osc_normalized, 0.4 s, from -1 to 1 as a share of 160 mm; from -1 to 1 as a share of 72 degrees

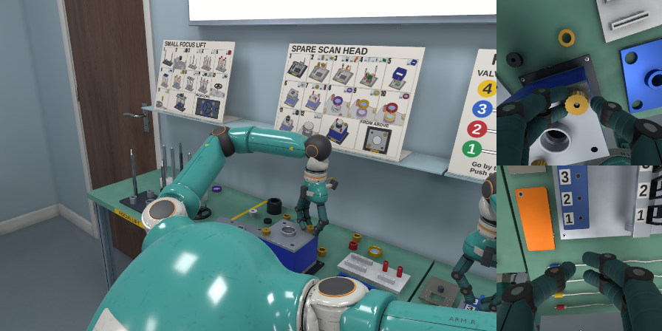R 367 -402 157, 1 0 -100, -1 -100 0, 7, tips 0 -13 146, 12 12 147, -12 12 147. L 441 20 131, 0 1 -100, -35 -94 -1, 24, tips 0 21 146, 12 -20 146, -12 -20 146. Base. Camera -383 -443 651, 72 61 -34, 65 -76 0

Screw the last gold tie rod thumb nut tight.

[0.000, 0.000, 0.000, 0.000, 0.000, 0.000, 0.88, 0.000, 0.000, 0.000, 0.000, 0.000, 0.000, 0.000, 0.000, 0.000, 0.010, 0.002, 0.002, 0.003, -0.005, 0.690, 0.61, 0.000, 0.000, 0.000, 0.000, 0.000, 0.000, 0.000, -0.008, 0.001, 0.000, 0.000, 0.000]
